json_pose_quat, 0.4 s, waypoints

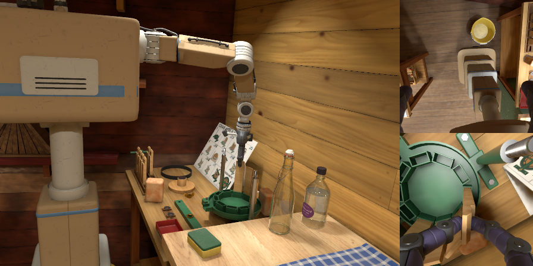R 71 -673 1021, 2 -1 -100, 83 -56 2, 4, tips 0 -10 145, 0 10 146. L 390 123 1493, 0 0 -100, 0 -100 0, 126, tips 0 75 146, 0 -74 147. Base. Camera -1060 -61 1476, 91 -34 -25, -33 -94 6
{"right": {"position": [0.071, -0.673, 1.021], "rotation": [0.009, 0.884, 0.467, 0.004], "gripper": 0.004, "thumb": [0.000, -0.010, 0.145], "index": [0.000, 0.010, 0.146]}, "left": {"position": [0.390, 0.123, 1.493], "rotation": [0.001, -1.000, 0.000, 0.001], "gripper": 0.126, "thumb": [0.000, 0.075, 0.146], "index": [0.000, -0.074, 0.147]}, "base": [0.000, 0.000, 0.000]}

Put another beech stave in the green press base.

{"right": {"position": [0.073, -0.674, 1.011], "rotation": [0.009, 0.884, 0.467, 0.003], "gripper": 0.000, "thumb": [0.000, 0.008, 0.135], "index": [0.000, -0.019, 0.129]}, "left": {"rotation": [0.000, -1.000, 0.000, 0.001]}}
